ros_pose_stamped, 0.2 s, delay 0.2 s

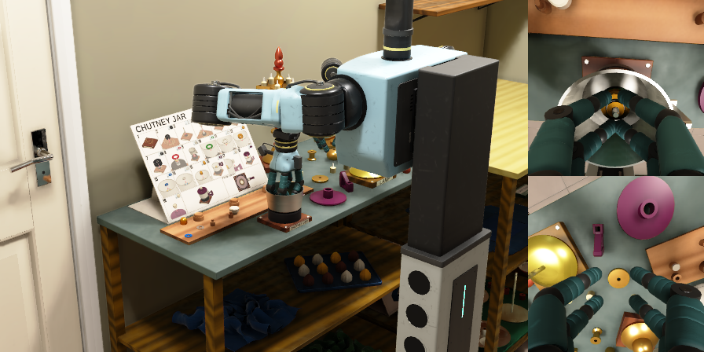R 453 -279 130, 0 0 -100, 38 92 0, 30, tips 18 -23 131, 19 23 131, -19 23 131, -19 -23 131. L 378 1 74, 1 0 -100, 5 -100 0, 5, tips 20 9 131, 19 -12 131, -19 -5 130, -19 5 130. Base. Camera -919 1446 887, 64 -67 -36, -73 -69 -1
right_pose: {position: {x: 0.4525, y: -0.2792, z: 0.1300}, orientation: {x: 0.195, y: 0.981, z: 0.000, w: 0.001}}
right_gripper: {position: 0.0296}
right_thumb: {thumb_x: 0.0182, thumb_y: -0.0228, thumb_z: 0.1312}
right_index: {index_x: 0.0186, index_y: 0.0231, index_z: 0.1309}
right_middle: {middle_x: -0.0186, middle_y: 0.0231, middle_z: 0.1313}
right_ring: {ring_x: -0.0186, ring_y: -0.0230, ring_z: 0.1313}
left_pose: {position: {x: 0.3779, y: 0.0014, z: 0.0739}, orientation: {x: 1.000, y: 0.024, z: 0.005, w: 0.002}}
left_gripper: {position: 0.0052}
left_thumb: {thumb_x: 0.0201, thumb_y: 0.0091, thumb_z: 0.1312}
left_index: {index_x: 0.0186, index_y: -0.0123, index_z: 0.1314}
left_middle: {middle_x: -0.0186, middle_y: -0.0054, middle_z: 0.1302}
left_ring: {ring_x: -0.0186, ring_y: 0.0048, ring_z: 0.1295}
base: {forward: 0.0000, left: 0.0000, turn_left: 0.000}

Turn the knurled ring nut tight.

right_pose: {position: {x: 0.4530, y: -0.2791, z: 0.1297}, orientation: {x: 0.195, y: 0.981, z: 0.000, w: 0.000}}
right_gripper: {position: 0.0294}
right_index: {index_x: 0.0186, index_y: 0.0234, index_z: 0.1308}
right_middle: {middle_x: -0.0186, middle_y: 0.0235, middle_z: 0.1312}
right_ring: {ring_x: -0.0186, ring_y: -0.0224, ring_z: 0.1309}
left_pose: {position: {x: 0.3788, y: 0.0041, z: 0.0693}, orientation: {x: 0.947, y: -0.322, z: -0.001, w: 0.002}}
left_gripper: {position: 0.0000}
left_thumb: {thumb_x: 0.0188, thumb_y: -0.0097, thumb_z: 0.1217}
left_index: {index_x: 0.0186, index_y: 0.0146, index_z: 0.1164}
left_middle: {middle_x: -0.0186, middle_y: 0.0164, middle_z: 0.1162}
left_ring: {ring_x: -0.0186, ring_y: -0.0162, ring_z: 0.1163}
